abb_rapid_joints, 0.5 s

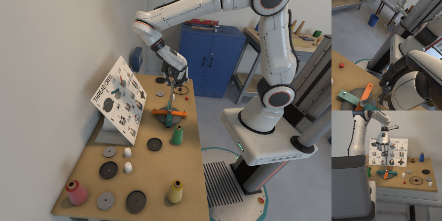R joints 24 23 92 -51 127 127, 440 -216 232, 0 -1 -100, -97 25 0, 15, tips 22 48 177, 34 85 178, 8 84 178, -15 61 79, -31 60 73. Torso joints 508. Base. Camera 634 458 666, -18 -72 -66, -98 18 8
MoveAbsJ [23.7,22.7,92.0,-51.4,127.3,126.6], vmax, fine, tool0;
g_MoveTo 15.0;
Set_thumb [22.0,48.1,176.8];
Set_index [34.3,84.6,177.9];
Set_middle [8.1,84.1,178.2];
Set_ring [-14.7,61.4,79.5];
Set_little [-31.4,59.9,72.5];
Set_torso [508.1];
Set_base [0.0,0.0,0.0];

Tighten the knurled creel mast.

MoveAbsJ [24.4,23.0,91.7,-50.5,128.0,127.2], vmax, fine, tool0;
g_MoveTo 0.2;
Set_thumb [22.9,63.9,171.8];
Set_index [32.2,75.5,174.9];
Set_middle [8.5,76.1,175.2];
Set_ring [-15.1,61.9,79.1];
Set_little [-30.8,59.8,72.5];
Set_base [0.1,0.0,0.0];
